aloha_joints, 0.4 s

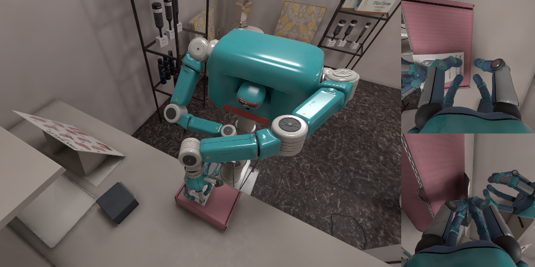R joints 37 15 -76 109 -34 -95 128, 438 -31 981, 95 -1 -31, 21 -70 68, 0, tips 0 -6 124, 7 0 124, 0 7 123, -7 0 123. L joints 92 2 -85 47 80 -87 -69, 532 -20 1016, 19 24 -95, 65 70 30, 33, tips 0 23 123, 23 0 123, 0 -23 123, -23 0 123. Torso joints 554. Base. Camera 747 93 1696, -55 -28 -79, -47 88 1
[1.610, 0.027, -1.485, 0.817, 1.401, -1.517, -1.198, 0.27, 0.000, 0.023, 0.123, 0.023, 0.000, 0.123, 0.000, -0.023, 0.123, -0.023, 0.000, 0.123, 0.646, 0.269, -1.323, 1.905, -0.585, -1.654, 2.226, 0.00, 0.000, -0.006, 0.124, 0.007, 0.000, 0.124, 0.000, 0.007, 0.123, -0.007, 0.000, 0.123, 0.554, 0.000, 0.000, 0.000]

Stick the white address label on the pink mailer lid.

[1.610, 0.027, -1.485, 0.817, 1.401, -1.516, -1.198, 0.27, 0.000, 0.023, 0.123, 0.024, 0.000, 0.123, 0.000, -0.023, 0.123, -0.023, 0.000, 0.123, 0.641, 0.242, -1.314, 1.884, -0.562, -1.652, 2.216, 0.00, 0.000, 0.006, 0.117, -0.005, -0.002, 0.117, 0.000, -0.003, 0.118, 0.005, 0.000, 0.116, 0.554, 0.000, 0.000, 0.000]
